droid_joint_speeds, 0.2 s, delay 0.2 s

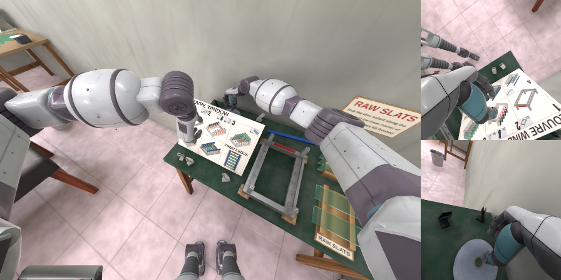R joints 73 27 -74 57 69 -42 -2, 896 -136 58, 0 0 -100, 86 50 0, 46, tips 22 24 153, 33 91 154, 9 91 154. L joints 84 45 -83 134 67 -87 -120, 514 52 275, 68 -37 -63, 56 -29 78, 25, tips 21 -35 153, 34 -81 154, 9 -81 154. Torso joints 555. Base. Head 0 54. Camera 119 0 725, 58 0 -81, 0 -100 0

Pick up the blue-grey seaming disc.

[-0.06, -0.05, -0.01, -0.09, -0.05, 0.07, -0.04, 0.61, 0.000, 0.000, 0.000, 0.000, 0.000, 0.000, 0.000, 0.000, 0.000, 0.00, 0.00, 0.00, 0.00, 0.00, 0.00, 0.00, 0.78, 0.000, 0.000, 0.000, 0.000, 0.000, 0.000, 0.000, 0.000, 0.000, 0.000, 0.000, 0.000, 0.00, 0.00, 0.00]
